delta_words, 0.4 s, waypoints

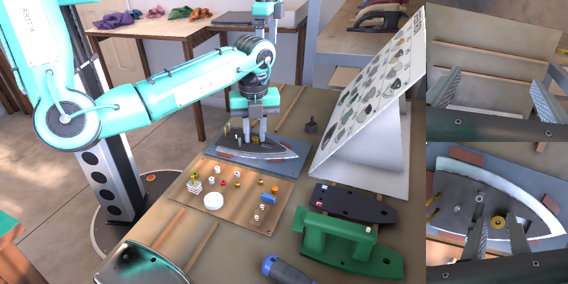R 60 410 578, 0 100 0, 100 0 -3, 26. L 128 267 828, -1 100 0, 48 0 88, 91. Base. Camera 1254, -6 58 81, 99 11 0

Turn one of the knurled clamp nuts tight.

R right 2 near 1 ccw 51 L right 0
